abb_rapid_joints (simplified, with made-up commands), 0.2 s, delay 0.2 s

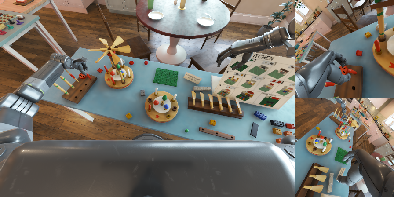R joints 41 64 -19 92 99 -90 -48, 433 -379 331, 0 0 -100, 42 91 0, 51, tips 15 14 124, 24 79 125, 6 80 125, -10 40 66, -21 39 60. L joints 47 49 -51 61 49 -46 26, 591 459 115, 1 0 -100, -97 -23 -1, 30, tips 15 -24 125, 23 -69 126, 6 -70 125, -10 -40 66, -22 -39 60. Torso joints 373. Base. Head 0 62. Camera 57 0 705, 47 0 -89, 0 -100 0
T_ROB_R: MoveAbsJ [40.5,63.7,-18.7,91.8,98.5,-90.1,-48.4], v10, fine, tool0;
T_ROB_R: g_MoveTo 50.9;
T_ROB_R: Set_thumb [15.0,13.7,124.3];
T_ROB_R: Set_index [23.8,79.4,125.4];
T_ROB_R: Set_middle [5.9,79.7,125.5];
T_ROB_R: Set_ring [-10.0,40.5,66.1];
T_ROB_R: Set_little [-21.2,39.1,59.6];
T_ROB_L: MoveAbsJ [46.9,48.6,-50.6,61.4,48.8,-45.9,25.7], v10, fine, tool0;
T_ROB_L: g_MoveTo 30.4;
T_ROB_L: Set_thumb [14.6,-24.1,124.7];
T_ROB_L: Set_index [23.4,-69.5,125.5];
T_ROB_L: Set_middle [6.3,-69.6,124.9];
T_ROB_L: Set_ring [-10.1,-40.4,66.1];
T_ROB_L: Set_little [-21.5,-38.8,59.7];
Set_torso [372.6];
Set_base [0.0,0.0,0.0];
Set_head [0.1,62.0];

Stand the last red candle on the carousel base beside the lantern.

T_ROB_R: g_MoveTo 51.1;
T_ROB_R: Set_thumb [15.3,13.9,124.4];
T_ROB_R: Set_index [23.7,78.9,125.4];
T_ROB_R: Set_ring [-10.0,41.0,65.5];
T_ROB_R: Set_little [-20.9,39.2,59.7];
T_ROB_L: MoveAbsJ [45.4,46.1,-50.5,56.6,48.8,-42.1,24.4], v150, fine, tool0;
T_ROB_L: g_MoveTo 30.1;
T_ROB_L: Set_thumb [14.8,-24.6,124.3];
T_ROB_L: Set_index [23.6,-70.3,124.7];
T_ROB_L: Set_middle [6.3,-69.5,124.9];
T_ROB_L: Set_little [-21.1,-39.3,59.4];
